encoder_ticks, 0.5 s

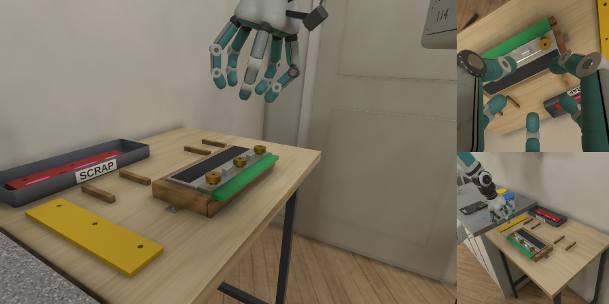R joints 11 10 145 -1 11 1, 428 -69 219, 25 -5 -97, 95 -18 26, 70, tips 0 -43 147, 40 -13 147, 25 35 147, -26 35 146, -41 -13 147. Torso joints 882. Base. Camera 367 396 258, 18 -93 -32, -98 -20 3
2168,2161,3693,2038,2168,2062,70,0,-43,147,40,-13,147,25,35,147,-26,35,146,-41,-13,147,882,0,0,2048

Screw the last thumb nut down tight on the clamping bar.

done
